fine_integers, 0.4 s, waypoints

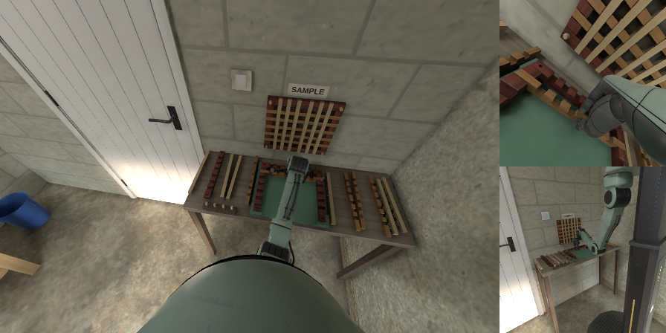R 713 -197 40, 5 -10 -99, 98 -18 7, 2, tips 20 42 148, 21 71 150, 8 53 76, -13 51 67. Base. Head 1 49. Camera 108 2 796, 65 1 -76, 2 -100 0
71297,-19696,3987,23334,19383,-399,185,1956,4150,14808,2127,7146,15035,817,5344,7598,-1339,5100,6750,0,0,0,223,8564

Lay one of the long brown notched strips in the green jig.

71314,-19706,3881,23327,19373,-384,360,1956,4027,14817,2127,7245,15034,814,5344,7587,-1335,5066,6807,3,0,-1,223,8591
